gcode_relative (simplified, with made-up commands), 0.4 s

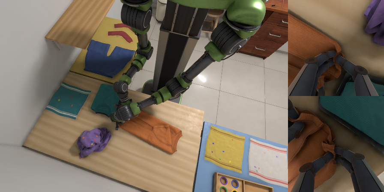R 373 -216 19, 0 -1 -100, -76 -65 0, 0, tips 0 -14 144, 12 3 146, -12 2 147. L 488 -234 21, 0 0 -100, 30 -96 0, 0, tips 0 7 146, 12 -9 148, -12 -8 147. Base. Camera 685 5 1081, -39 -11 -91, -31 95 1

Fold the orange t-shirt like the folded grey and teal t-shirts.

T1 G91 G1 X2.1 Y8.9 Z18.4 A-1.4 B-1.1 C1.5 S0.4
T2 G91 G1 X1.4 Y9.6 Z17.4 A-1.1 B0.4 C0.1 S0.0
